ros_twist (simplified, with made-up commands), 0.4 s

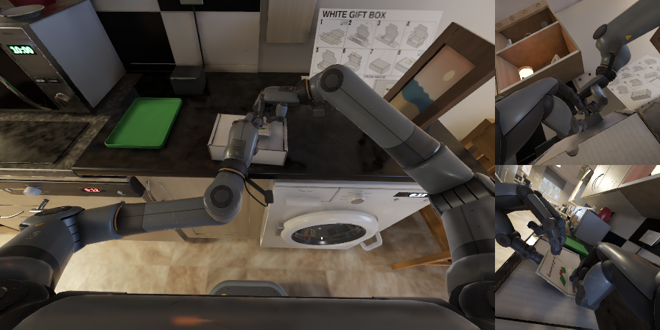R 578 -32 76, 1 40 -91, 32 86 39, 0, tips 24 43 81, 23 47 124, 6 43 75, -13 40 67. L 501 -19 104, 85 -26 -46, -46 5 -89, 19, tips 16 -27 124, 25 -63 124, 6 -62 125, -13 -40 66. Base. Head 1 52. Camera 124 1 439, 61 1 -79, 1 -100 0

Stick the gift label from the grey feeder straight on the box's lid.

right_twist: {linear: {x: 0.000, y: 0.000, z: 0.000}, angular: {x: 0.00, y: 0.00, z: 0.00}}
right_gripper: {position: 0.000}
right_thumb: {thumb_x: 0.000, thumb_y: 0.000, thumb_z: 0.000}
right_index: {index_x: 0.000, index_y: 0.000, index_z: 0.000}
right_middle: {middle_x: 0.000, middle_y: 0.000, middle_z: 0.000}
right_ring: {ring_x: 0.000, ring_y: 0.000, ring_z: 0.000}
left_twist: {linear: {x: -0.002, y: 0.001, z: 0.000}, angular: {x: 0.00, y: 0.00, z: 0.00}}
left_gripper: {position: 0.014}
left_thumb: {thumb_x: 0.001, thumb_y: -0.006, thumb_z: 0.000}
left_index: {index_x: 0.000, index_y: 0.000, index_z: 0.000}
left_middle: {middle_x: 0.000, middle_y: 0.000, middle_z: 0.000}
left_ring: {ring_x: 0.000, ring_y: 0.000, ring_z: 0.000}
cmd_vel: {linear: {x: 0.000, y: 0.000}, angular: {z: 0.000}}
head: {pan: 0.00, tilt: 0.00}
